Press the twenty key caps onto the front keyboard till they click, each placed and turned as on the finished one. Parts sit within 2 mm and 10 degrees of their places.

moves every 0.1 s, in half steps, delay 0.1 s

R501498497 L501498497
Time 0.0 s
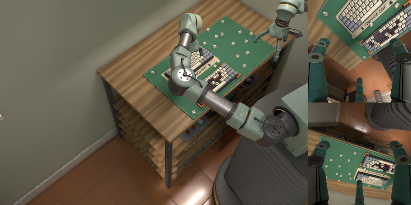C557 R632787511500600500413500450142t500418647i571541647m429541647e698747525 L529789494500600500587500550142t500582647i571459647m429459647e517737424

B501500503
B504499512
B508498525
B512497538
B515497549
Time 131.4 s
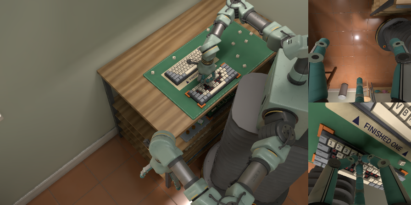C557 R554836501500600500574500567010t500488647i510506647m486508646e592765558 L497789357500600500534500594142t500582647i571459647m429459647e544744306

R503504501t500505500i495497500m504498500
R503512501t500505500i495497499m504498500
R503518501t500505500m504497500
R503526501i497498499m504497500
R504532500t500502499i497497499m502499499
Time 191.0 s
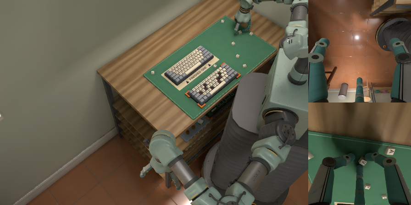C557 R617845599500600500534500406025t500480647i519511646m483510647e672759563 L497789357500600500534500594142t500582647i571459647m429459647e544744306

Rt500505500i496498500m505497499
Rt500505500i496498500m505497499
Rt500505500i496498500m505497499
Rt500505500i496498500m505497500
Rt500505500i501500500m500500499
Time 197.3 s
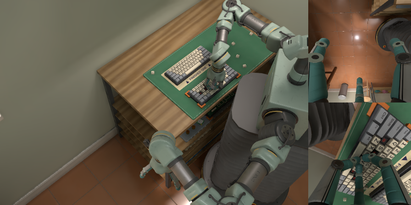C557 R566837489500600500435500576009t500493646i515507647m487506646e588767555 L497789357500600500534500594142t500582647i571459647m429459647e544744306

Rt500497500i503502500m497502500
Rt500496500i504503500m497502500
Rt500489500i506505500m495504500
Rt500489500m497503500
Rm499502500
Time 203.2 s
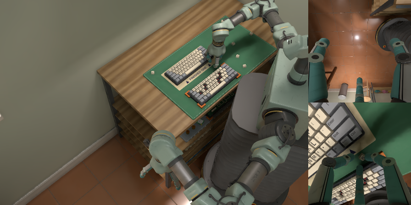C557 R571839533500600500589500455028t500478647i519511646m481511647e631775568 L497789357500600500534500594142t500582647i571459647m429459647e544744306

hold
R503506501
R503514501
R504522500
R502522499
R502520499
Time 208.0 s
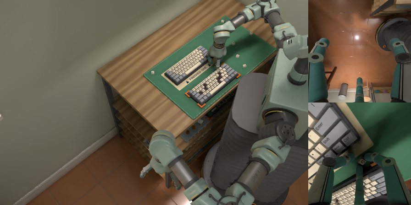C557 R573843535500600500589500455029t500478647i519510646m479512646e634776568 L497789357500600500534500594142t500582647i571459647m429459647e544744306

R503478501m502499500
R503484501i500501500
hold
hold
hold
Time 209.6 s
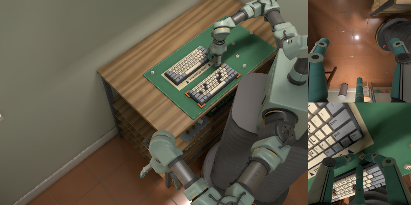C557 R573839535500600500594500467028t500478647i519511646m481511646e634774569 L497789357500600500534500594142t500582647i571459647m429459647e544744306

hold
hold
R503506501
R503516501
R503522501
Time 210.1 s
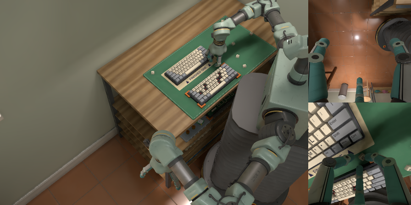C557 R573840535500600500594500467028t500478647i519511646m481511646e634774569 L497789357500600500534500594142t500582647i571459647m429459647e544744306

R502524499
R500520500
R502516499
R502508499500500500500
hold
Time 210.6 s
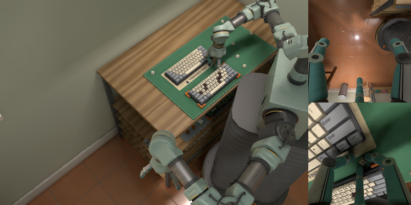C557 R573845535500600500594500467027t500478647i519511646m481511646e634776568 L497789357500600500534500594142t500582647i571459647m429459647e544744306

hold
Rt500505500i496497500m504498500
hold
Rt500505500m504498500
Rt500506500i496498500m504498500
R504500500t500506499i496498500m504498500
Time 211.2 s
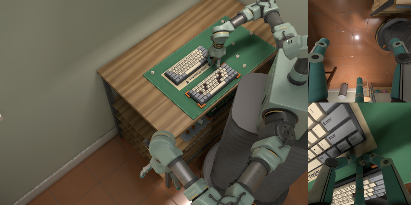C557 R572844535499600500594501467019t500482647i515508647m485509647e634776568 L497789357500600500534500594142t500582647i571459647m429459647e544744306

Rt500506499i496498500m504497500
Rt500506500i500501500m500500499
Rt500505500i500501500m500501500
Rt500505500
Rt500506500
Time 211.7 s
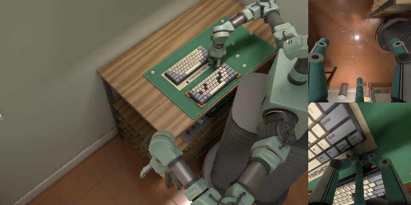C557 R573844535500600500594500467012t500491647i514507647m485508647e634776568 L497789357500600500534500594142t500582647i571459647m429459647e544744306

Rt500502499i498500499m502500499
Rt500502498i494497497m506497497
Rt500503497i492496496m508496496
hold
hold
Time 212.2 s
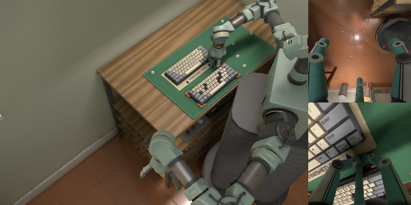C557 R573845534500600500594500467007t500494645i513506646m486507646e634776568 L497789357500600500534500594142t500582647i571459647m429459647e544744306

hold
R500496500
R499494498
R494492494i493498497
R491494492
R489496490
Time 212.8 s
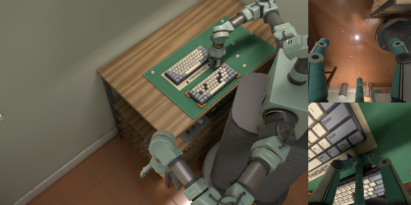C557 R572844534500600500594500467007t500494645i513506646m486507646e632776568 L497789357500600500534500594142t500582647i571459647m429459647e544744306

R492500491
R496502493
hold
hold
hold
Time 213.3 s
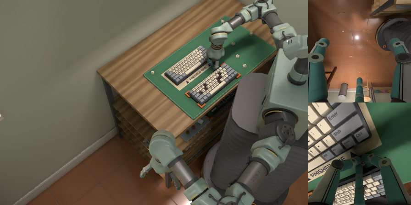C557 R570845533500600500594500467007t500494645i513506646m486507646e631777568 L497789357500600500534500594142t500582647i571459647m429459647e544744306

Rt500501499i494499498m506498498
Rt500500499i498500499m502499499
Rt500499500i501500500m499500500
Rt500498500i502501500m498501500
Rt500497500i503502500m497502500
Rt500496500i504503500m496503500
Rt500488501i506504500m494504500
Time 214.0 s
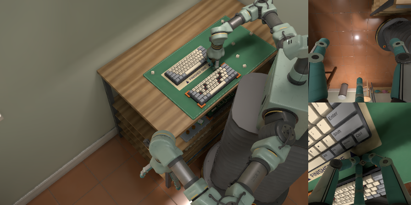C557 R570845533500600500594500467015t500491645i516508646m483508646e631777568 L497789357500600500534500594142t500582647i571459647m429459647e544744306

Rt500488501i503503500m497503500
Rt500491501m500501500
Rt500496501
hold
R502490499m501500500
R502482499
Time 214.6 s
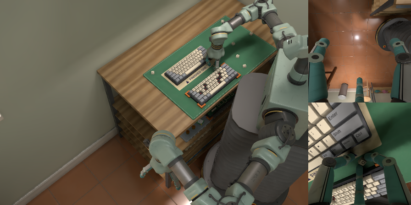C557 R570844533500600500594500467027t500478647i519510646m481510646e631777568 L497789357500600500534500594142t500582647i571459647m429459647e544744306

R502478499
R503478501
hold
hold
hold
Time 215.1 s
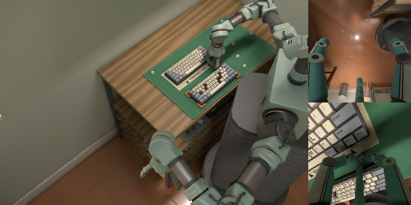C557 R571841533500600500594500467027t500478647i519510646m481510646e631775568 L497789357500600500534500594142t500582647i571459647m429459647e544744306

hold
R500498500500502500500
R499498498500506500500
hold
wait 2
R503506501
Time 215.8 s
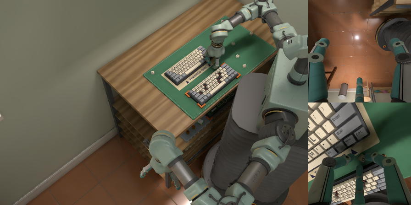C557 R570841533500600500593500464027t500478647i519510646m481510646e630776568 L497789357500600500534500594142t500582647i571459647m429459647e544744306

R503514501
R503520501
R500518500
hold
R502504499
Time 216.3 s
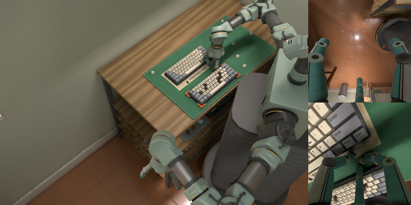C557 R570844533500600500593500464027t500478647i519510646m481510646e630777568 L497789357500600500534500594142t500582647i571459647m429459647e544744306

hold
Rt500499500
hold
Rt500504500i497499500m503499500
hold
Rt500505500i496499500m504498500
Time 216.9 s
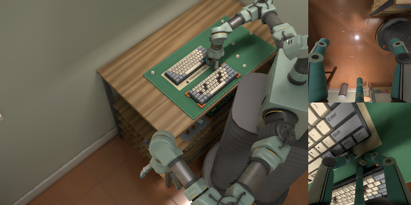C557 R570845533500600500593500464025t500479647i518510646m482510646e630777568 L497789357500600500534500594142t500582647i571459647m429459647e544744306

Rt500506500i497498501m503498501
Rt500506500i497498501m503498501
Rt500506499i496498500m504498500
Rt500506500i497499500m505497500
Rt500505500i499500500m501500500
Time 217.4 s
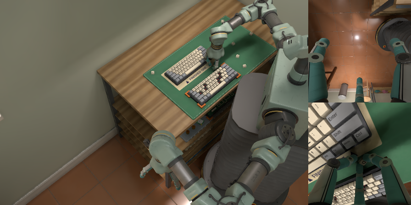C557 R570844532500600500593500464014t500487647i515508647m486507647e630777568 L497789357500600500534500594142t500582647i571459647m429459647e544744306

Rt500505500
Rt500506500m501501499
Rt500501499i496499498m504499498
Rt500503497i492496496m508496496
Rt500503497i491495496m510495496
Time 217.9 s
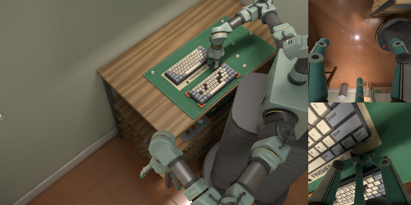C557 R570845533500600500593500464009t500493646i514508647m486507647e630777568 L497789357500600500534500594142t500582647i571459647m429459647e544744306

hold
hold
Ri491498497
R501494502
R500474500i491498496
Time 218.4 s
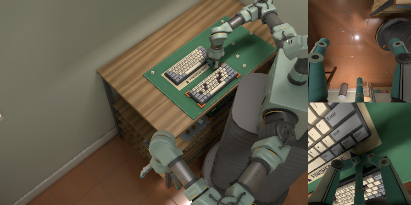C557 R570844533500600500593500464007t500494645i514506647m487505647e630777568 L497789357500600500534500594142t500582647i571459647m429459647e544744306

R501452497500496500500m509497496
R498434489500482500500m509498496
R496432481500466500500
R493450467500444500500
R489474458500428500500
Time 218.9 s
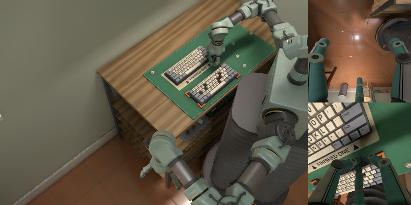C557 R570834531500600500597500476007t500494645i514506647m487505647e629773568 L497789357500600500534500594142t500582647i571459647m429459647e544744306

R487492450500416500500
R485496446498410501500e447492492
R485498446498408501500
R485498446498408501500
R488498447500410500500
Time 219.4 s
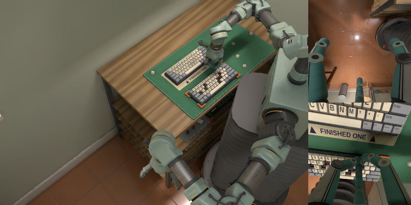C557 R566832519500600500589500546007t500494645i514506647m487505647e617771567 L497789357500600500534500594142t500582647i571459647m429459647e544744306

R488498447500410500500
R486498448500408500500
R485498446498408501500
R485498446498408501500m510498496
R488496447498410501500
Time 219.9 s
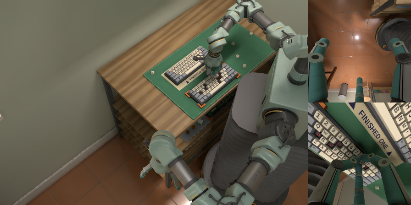C557 R562832507500600500539500592007t500494645i514506647m487505647e604769563 L497789357500600500534500594142t500582647i571459647m429459647e544744306

R488498447500410500500t500502499
R486498448500410500500
R486498448500408500500
R487498450500410500500
R488504451498414501500
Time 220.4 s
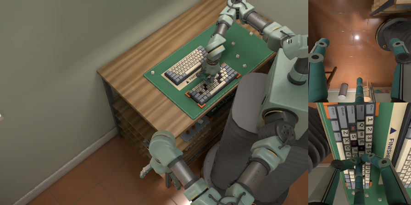C557 R559832495500600500472500596007t500494645i514506647m487506647e591765557 L497789357500600500534500594142t500582647i571459647m429459647e544744306

R488510456498422501500
R492516466498440501500
R496516477500458500500
R500512488
hold
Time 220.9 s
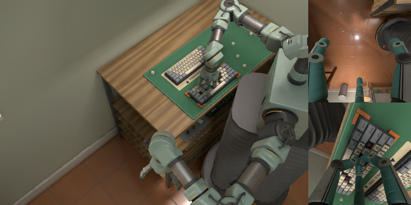C557 R557835488500600500434500575007t500494645i514506647m487506647e583765552 L497789357500600500534500594142t500582647i571459647m429459647e544744306

hold
hold
Rm510498495
hold
R501498502
hold
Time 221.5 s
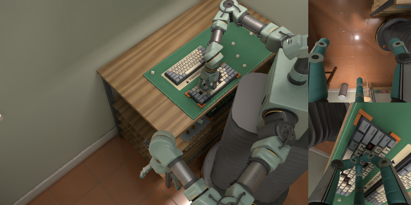C557 R557836488500600500434500575007t500494645i514506647m487505646e583765552 L497789357500600500534500594142t500582647i571459647m429459647e544744306

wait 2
R504500502
R504504502
R504506502
R503506501
hold
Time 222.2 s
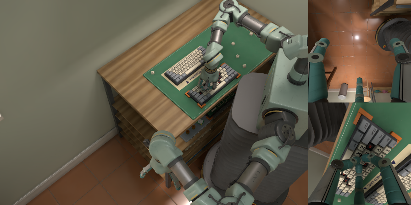C557 R557837488500600500434500575007t500494645i514506647m487505646e583765552 L497789357500600500534500594142t500582647i571459647m429459647e544744306

Rt500501500
hold
hold
R503500501t500502499i490498496
hold
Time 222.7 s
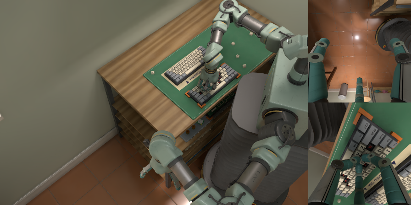C557 R557837488500600500434500575007t500493646i514506647m487505646e583766552 L497789357500600500534500594142t500582647i571459647m429459647e544744306

hold
R501500502500502500500
hold
hold
hold
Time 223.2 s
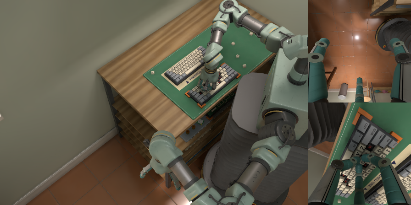C557 R557837488500600500435500576007t500494646i514506646m487505646e583766552 L497789357500600500534500594142t500582647i571459647m429459647e544744306

Rt500501499i495499498m505499498
Rt500501500i500500501m501500500
Rt500498500i501501500m499501500
Rt500497500i503502500m498502500
R503500501t500496500i504503500m497502500
Rt500489500i507505500m493505500
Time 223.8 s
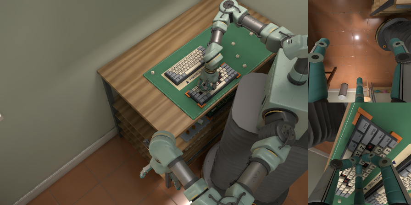C557 R557837488500600500435500576012t500491646i516506646m485506646e583766552 L497789357500600500534500594142t500582647i571459647m429459647e544744306

Rt500489500i508506500m492506500
Ri507507500m492507500
Rt500496501i505506501
Rm497504501
Rm499501501
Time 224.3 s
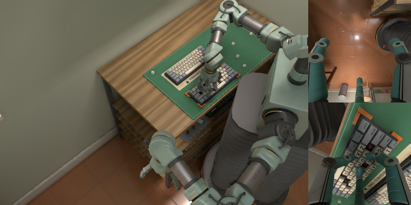C557 R557837488500600500435500576033t500479647i523514646m477514646e583766552 L497789357500600500534500594142t500582647i571459647m429459647e544744306

Rm502499500
Ri498499501m503498500
Ri497498500m504497500
Ri496497500m504498500
Rt500501500i499499500m501499500
Rt500504498i495497498m504497498
Rt500499500i498498500m501499500
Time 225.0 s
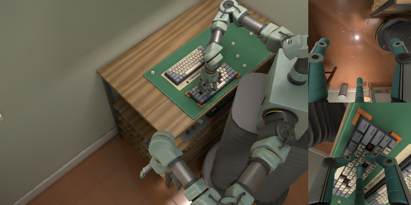C557 R557837488500600500435500576028t500480647i520512646m481511646e583766552 L497789357500600500534500594142t500582647i571459647m429459647e544744306

Rt500499500
Rt500498501i500500501
Rm499501501
hold
R499496503t500505500i497498501m504498501
R495490507m504498500
R493488511t500505500i496497500m505498500
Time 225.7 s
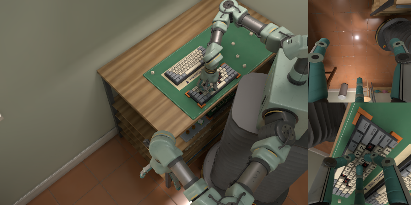C557 R557837488500600500435500576022t500482647i517510647m483509647e583765552 L497789357500600500534500594142t500582647i571459647m429459647e544744306

Rt500505500i495497500m505497500
Rt500505500i495497500m505497500
Rt500505500i495497500m505497500
R503500501t500505500i495497500m505497500
R503502501t500505500i495497500m505497500
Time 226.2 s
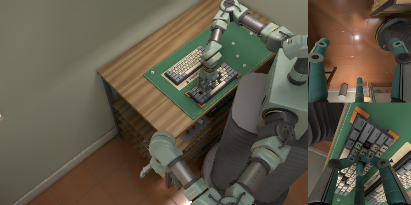C557 R556836489500600500435500576006t500489647i510506647m490506647e584765552 L497789357500600500534500594142t500582647i571459647m429459647e544744306

R503508501t500505500i495497500m505497500
R503514501t500503498i495497497m505497497
R503522501t500507497i491495495m509495495
R503532501t500505498i494497497m506496497
R505534501t500505498
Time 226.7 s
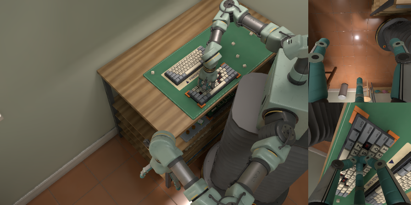C557 R555837489500600500435500576000t500492647i506503646m493503647e584765552 L497789357500600500534500594142t500582647i571459647m429459647e544744306

Rt500510495i488494494m512494494
Rt500521487i475487482m525487482
Rt500530478i465481467m535481467
Rt500530478i465480467m535481467
R505530504499500498500
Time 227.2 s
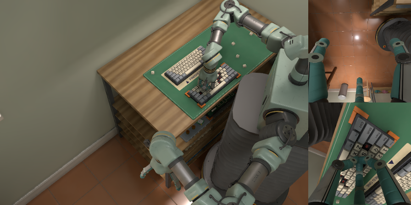C557 R555838489499600500435499576000t500493646i505503645m495502645e584766552 L497789357500600500534500594142t500582647i571459647m429459647e544744307

R505520504t500526482i470483473m531483473
R504504502t500508492i487493489m513493489
R509484508499504498500t500487499i510506500m490506500
R515466517500512500500t500483500i518511501m482511501
R530456536500530500500t500482502m483511503
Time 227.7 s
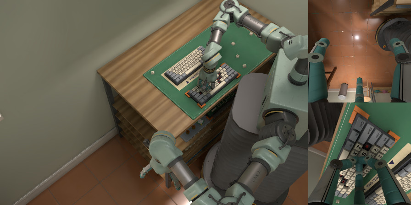C557 R556837490500600500435500576004t500488645i508504644m492504644e585765553 L497789357500600500534500594142t500582647i571459647m429459647e544744306

R550468559500550500500
R568486585500572500500i505503501
R580496606500586500500
R586500616500596500500m499501500
R590500619500598500500
